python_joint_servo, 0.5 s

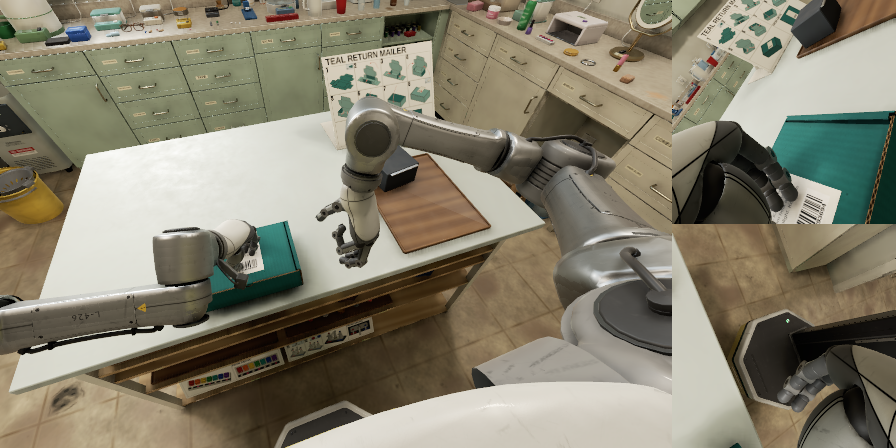R joints 50 54 -45 117 -89 95 39, 450 -136 989, 37 47 -80, -81 -25 -53, 80, tips 11 3 134, 26 99 136, 7 99 135, -11 44 71. L joints 54 47 -84 128 15 -71 65, 530 59 890, 15 11 -98, -80 60 -5, 26, tips 15 -29 134, 25 -70 135, 6 -71 135, -11 -72 131. Torso joints 758. Base. Head -19 51. Camera 124 -25 1451, 60 -20 -78, -32 -95 0
right.servo_j([0.866, 0.941, -0.792, 2.042, -1.555, 1.656, 0.672])
right.gripper.move(0.080)
right.move_thumb(0.011, 0.003, 0.134)
right.move_index(0.026, 0.099, 0.136)
right.move_middle(0.007, 0.099, 0.135)
right.move_ring(-0.011, 0.044, 0.071)
left.servo_j([0.948, 0.815, -1.472, 2.239, 0.268, -1.237, 1.137])
left.gripper.move(0.026)
left.move_thumb(0.015, -0.029, 0.134)
left.move_index(0.025, -0.070, 0.135)
left.move_middle(0.006, -0.071, 0.135)
left.move_ring(-0.011, -0.072, 0.131)
torso.move(0.758)
base.move(0.000, 0.000, 0.000)
head.move(-0.329, 0.887)

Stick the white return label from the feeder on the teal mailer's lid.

right.servo_j([0.869, 0.938, -0.792, 2.033, -1.553, 1.657, 0.668])
right.move_thumb(0.010, 0.002, 0.134)
left.servo_j([0.932, 0.808, -1.481, 2.220, 0.251, -1.224, 1.139])
left.gripper.move(0.007)
left.move_thumb(0.016, -0.039, 0.132)
left.move_index(0.025, -0.066, 0.134)
left.move_middle(0.006, -0.068, 0.134)
torso.move(0.757)
